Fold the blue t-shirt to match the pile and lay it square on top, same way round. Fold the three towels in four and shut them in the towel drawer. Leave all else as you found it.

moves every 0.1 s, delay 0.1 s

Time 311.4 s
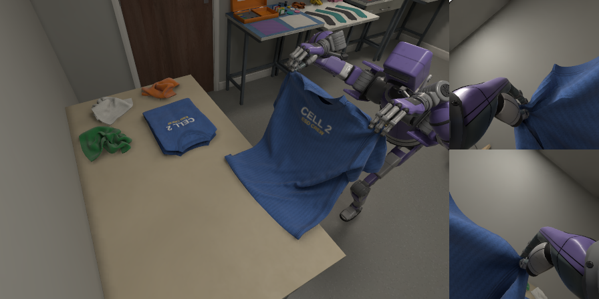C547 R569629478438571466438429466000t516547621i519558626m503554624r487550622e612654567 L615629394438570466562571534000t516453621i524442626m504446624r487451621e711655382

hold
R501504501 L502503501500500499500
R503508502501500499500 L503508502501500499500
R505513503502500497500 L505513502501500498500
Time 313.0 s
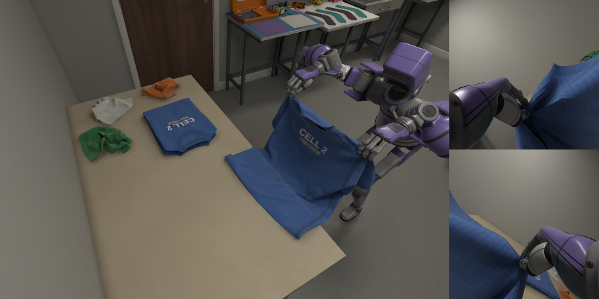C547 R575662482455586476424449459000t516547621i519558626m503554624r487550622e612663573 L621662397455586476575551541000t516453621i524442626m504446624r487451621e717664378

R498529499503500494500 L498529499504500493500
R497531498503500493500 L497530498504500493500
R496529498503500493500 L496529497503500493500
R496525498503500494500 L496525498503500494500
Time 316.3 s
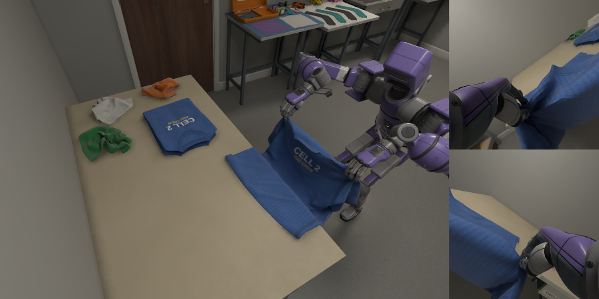C547 R576691482472595485416469455000t516547621i519558626m503554624r487550622e611671574 L621691398473595485584531545000t516453621i524442626m504446624r487451621e717673377

R508525504502500497500 L508524504502500497500
R508524504502500497500 L508524504
R508524505501500497500 L509524504501500497500
R509524505501500497500 L509525505501500497500
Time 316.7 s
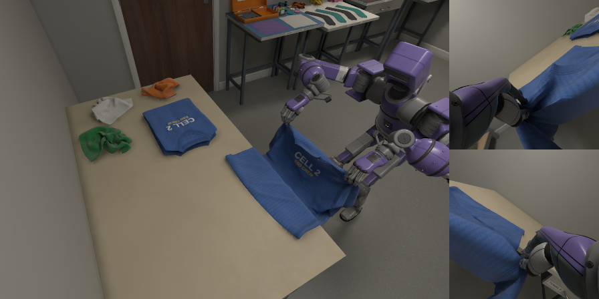C547 R579701484476596487415473454000t516547621i519558626m503554624r487550622e612675576 L625701400476596487585527546000t516453621i524442626m504446624r487451621e720676377

R508524505502500497500 L508524505502500497500
R508525504502500497500e502504504 L508524505502500497500
R508524504502500498500 L508524504502500497500e505504500
R509524505501500498500 L508524504501500497500
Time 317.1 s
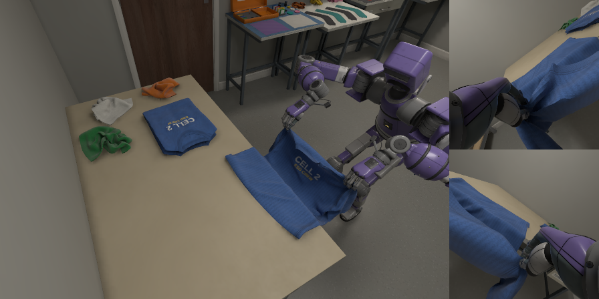C547 R583711486480597489414478454000t516547621i519558626m503554624r487550622e613677578 L628711402480597489586522546000t516453621i524442626m504446624r487451621e722680377

R508523505501500497500 L508523504501500497500
R507521504501500497500 L507520504
R506517503502499498500 L506517503501500498500
R505513502 L505513502501500498500
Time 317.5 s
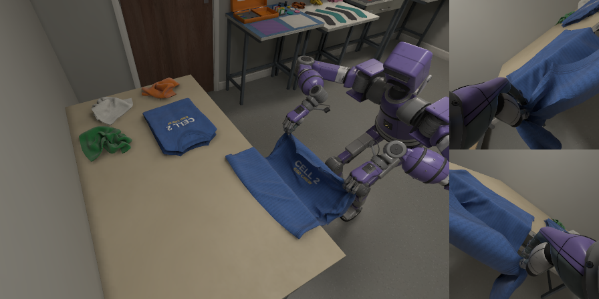C547 R586719488483598491413481454000t516547621i519558626m503554624r487550622e614680580 L631719403483598490586519547000t516453621i524442626m504446624r487451621e724682377

R503509502501500499500 L503509501
R501505501 L502505501
hold
R500500500 L500500500
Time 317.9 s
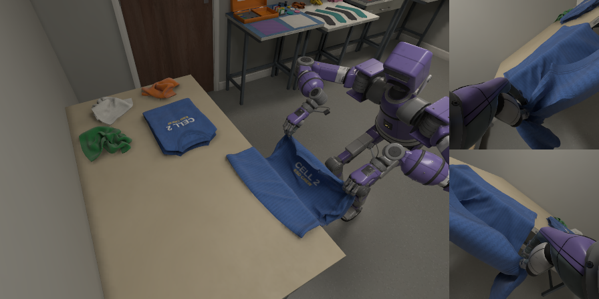C547 R587723488485598492413483453000t516547621i519558626m503554624r487550622e615682580 L633723404485598491587517547000t516453621i524442626m504446624r487451621e724683377

hold
hold
hold
hold
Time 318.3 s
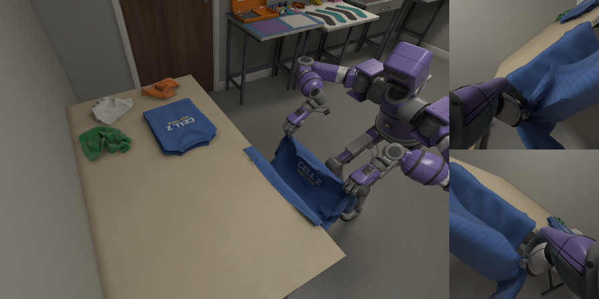C547 R587723488485598492413483453000t516547621i519558626m503554624r487550622e615682580 L633723404485598491587517547000t516453621i524442626m504446624r487451621e724683377

hold
hold
hold
hold
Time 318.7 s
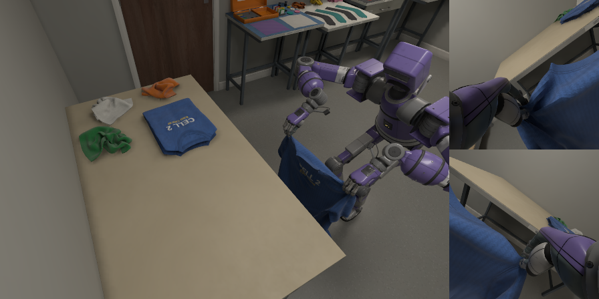C547 R587723488485598492413483453000t516547621i519558626m503554624r487550622e615682580 L633723404485598491587517547000t516453621i524442626m504446624r487451621e724683377

hold
R499498500 L499497499
R498495499499500500500 L498494499
R496491498499500501500 L497491498500500501500
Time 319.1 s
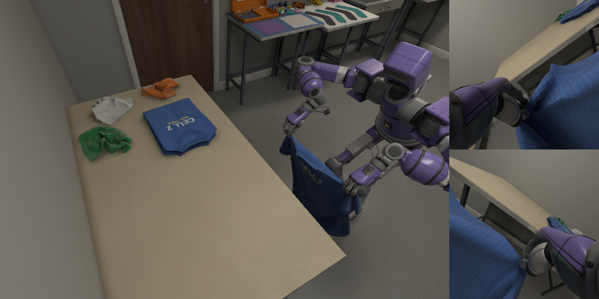C547 R587723488485598492413483453000t516547621i519558626m503554624r487550622e615681580 L632722404485598491587517547000t516453621i524442626m504446624r487451621e724683377

R495488498 L496489497499500501500
R494485497499500502500 L494486496499500502500
R493483496499500502500 L493483496499500502500
R493482496499500502500 L493482496499500502500
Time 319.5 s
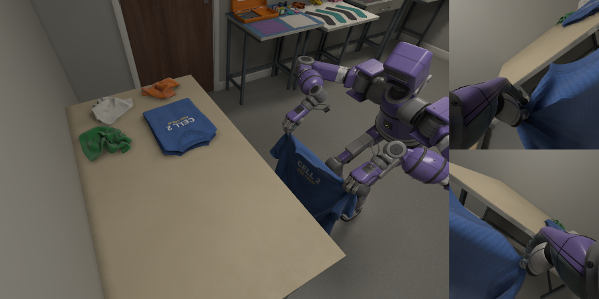C547 R585718487483598490414480453000t516547621i519558626m503554624r487550622e614680580 L630718402483598490586520547000t516453621i524442626m504446624r487451621e723682377

R492481496499500502500 L493482496499500502500
R492482497499500502500 L492482496499500502500e495492500
R493482497499500502500 L492481496499500502500e495491500
R492481496499500502500 L493481496499500502500e496493500
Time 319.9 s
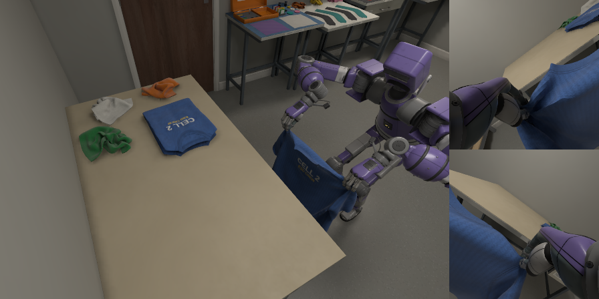C547 R581710486480597489414477454000t516547621i519558626m503554624r487550622e613678578 L627710401480597489586522546000t516453621i524442626m504446624r487451621e722680377

R492481496499500502500 L493482495499500502500e497494500
R492482496499500502500 L493482495499500502500
R493482497499501502500 L493482495499500502500
R493482496499500502500 L493482496499500502500
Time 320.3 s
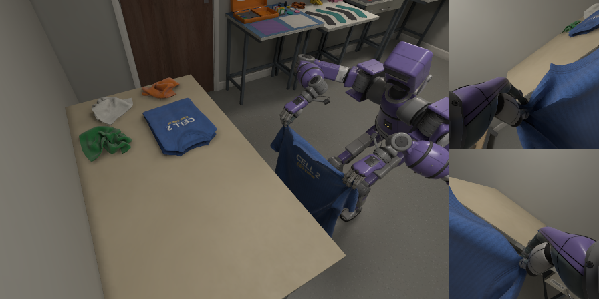C547 R578703484478597488415474454000t516547621i519558626m503554624r487550622e612676576 L624702399478597488585525546000t516453621i524442626m504446624r487451621e720677377

R492482496499500502500 L493482496499500502500
R492482496499500502500 L493481496499500502500
R493482497499500502500 L493483496499500502500
R494484497499500502500 L494484496499500502500
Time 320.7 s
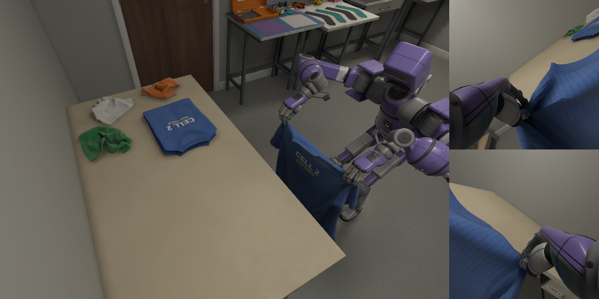C547 R575695482475596486416472455000t516547621i519558626m503554624r487550622e611674574 L621695397475596487584528546000t516453621i524442626m504446624r487451621e718675377

R494487497499500502500 L495486497499500502500
R495490498 L496490497
R497492499499500501500 L497493498499500501500
hold
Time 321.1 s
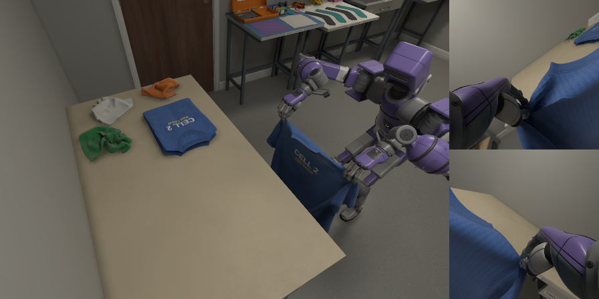C547 R573690481473595485416469455000t516547621i519558626m503554624r487550622e611672573 L619690396473595486584530545000t516453621i524442626m504446624r487451621e716673377

hold
R500500500
hold
hold
